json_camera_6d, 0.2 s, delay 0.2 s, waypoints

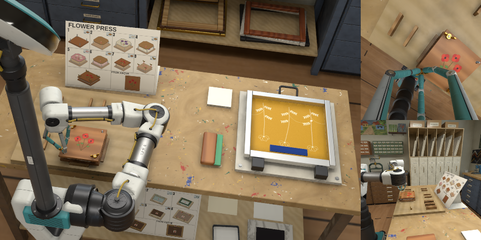R -470 110 1928, -6 62 78, 100 4 4, 9, tips 0 -8 199, 10 7 199, -10 7 199. Base. Camera 1695, 6 -62 -78
{"arm": {"position": [-0.470, 0.110, 1.928], "rotation": [0.007, -0.783, 0.623, 0.998, 0.042, 0.041], "gripper": 0.009, "thumb": [0.000, -0.008, 0.199], "index": [0.010, 0.007, 0.199], "middle": [-0.010, 0.007, 0.199]}, "base": [0.000, 0.000, 0.000]}

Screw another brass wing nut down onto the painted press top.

{"arm": {"position": [-0.471, 0.119, 1.939], "rotation": [0.007, -0.784, 0.621, 0.998, 0.042, 0.042], "gripper": 0.000, "thumb": [0.000, -0.003, 0.198], "index": [0.002, 0.003, 0.196], "middle": [0.000, 0.002, 0.196]}, "base": [-0.001, 0.000, 0.000]}
